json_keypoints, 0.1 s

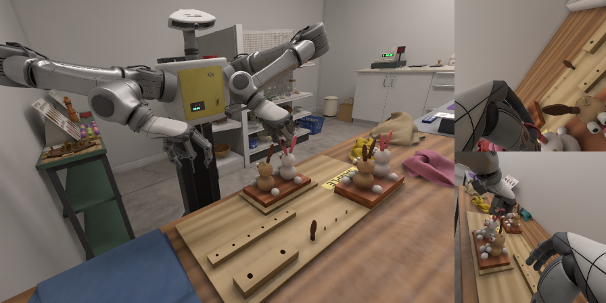R 535 -268 205, 0 26 -97, 70 69 18, 67, tips 12 9 134, 26 92 135, 7 92 135, -11 44 71. L 576 32 175, 8 37 -93, -99 -5 -11, 0, tips 18 -42 122, 19 -58 124, 7 -48 70, -11 -46 62. Base. Camera 1024 -452 441, -79 47 -39, 55 83 -9
{"right": {"points": [535.0, -299.0, 320.6, 504.4, -297.6, 196.7, 565.5, -238.1, 212.6], "thumb": [11.8, 9.3, 134.0], "index": [26.1, 92.1, 135.3], "middle": [7.0, 92.4, 135.4], "ring": [-11.0, 43.6, 70.9]}, "left": {"points": [566.6, -12.2, 286.0, 566.3, 31.4, 173.7, 586.2, 32.4, 175.8], "thumb": [18.3, -42.1, 122.2], "index": [19.4, -57.7, 124.5], "middle": [7.3, -47.8, 70.0], "ring": [-10.6, -45.9, 62.1]}, "base": [0.0, 0.0, 0.000]}

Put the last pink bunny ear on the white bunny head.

{"right": {"points": [535.0, -298.9, 320.5, 504.2, -297.7, 196.6, 565.6, -237.9, 212.7], "thumb": [12.0, 9.3, 134.0], "index": [26.1, 92.9, 135.2], "middle": [7.7, 92.4, 135.4], "ring": [-11.0, 43.2, 70.3]}, "left": {"points": [566.1, -12.2, 285.6, 565.8, 31.5, 173.3, 585.7, 32.4, 175.4], "thumb": [18.2, -47.8, 120.6], "index": [20.4, -51.7, 121.5], "middle": [7.2, -47.4, 70.1], "ring": [-10.5, -45.0, 62.6]}, "base": [-0.1, 0.0, 0.000]}
